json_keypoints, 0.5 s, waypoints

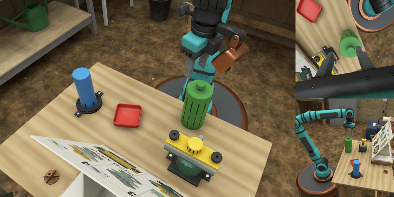R 375 41 244, 0 -1 -100, -96 27 0, 53. Camera 879 164 695, -57 -31 -76, -49 87 1
{"arm": {"points": [375.9, 42.5, 364.1, 410.4, 31.1, 244.1, 340.6, 50.8, 244.0]}}

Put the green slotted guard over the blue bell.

{"arm": {"points": [366.8, 66.9, 338.7, 401.0, 57.6, 218.7, 332.8, 76.9, 218.8]}}
